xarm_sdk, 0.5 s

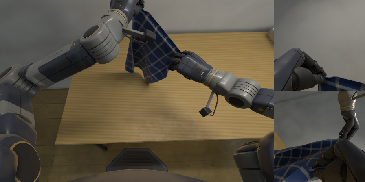R 446 -143 1075, 76 28 -59, 13 82 56, 0, tips 14 42 124, 21 49 125, 5 49 126, -13 49 122, -26 48 109. L 559 -9 1230, 73 -30 -61, -60 12 -79, 0, tips 15 -44 125, 22 -54 127, 4 -48 126, -12 -47 122, -28 -49 109. Base. Head 0 60. Camera 100 -1 1478, 50 0 -87, 0 -100 0
right.set_servo_cartesian([446.4, -142.7, 1075.0, 136.4, 35.8, 141.7])
right.set_gripper_position(0)
right.move_thumb(13.7, 41.7, 124.4)
right.move_index(20.9, 49.3, 125.3)
right.move_middle(5.1, 48.6, 126.3)
right.move_ring(-12.8, 49.3, 122.4)
right.move_little(-25.9, 48.4, 108.8)
left.set_servo_cartesian([558.9, -9.0, 1229.9, -127.7, -5.3, -108.2])
left.set_gripper_position(0)
left.move_thumb(14.9, -44.2, 125.2)
left.move_index(22.1, -53.8, 126.6)
left.move_middle(4.2, -48.1, 125.9)
left.move_ring(-12.4, -46.8, 121.9)
left.move_little(-27.6, -48.7, 109.2)
base.move(0.0, 0.0, 0.0)
head.move(0.0, 60.2)

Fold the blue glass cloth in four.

right.set_servo_cartesian([451.3, -133.1, 1072.7, 144.2, 42.3, 142.1])
right.move_thumb(20.4, 80.2, 102.3)
right.move_index(18.7, 26.8, 113.8)
right.move_middle(4.9, 36.4, 119.2)
right.move_ring(-12.2, 47.0, 122.0)
right.move_little(-27.3, 47.5, 108.2)
left.set_servo_cartesian([558.9, -9.3, 1229.9, -127.7, -5.3, -108.2])
left.move_thumb(20.7, -87.0, 101.3)
left.move_index(18.6, -29.0, 114.5)
left.move_middle(5.1, -36.3, 119.0)
left.move_ring(-12.4, -47.5, 121.9)
left.move_little(-27.5, -49.5, 109.1)
base.move(0.0, 0.1, 0.0)
head.move(-0.1, 60.2)
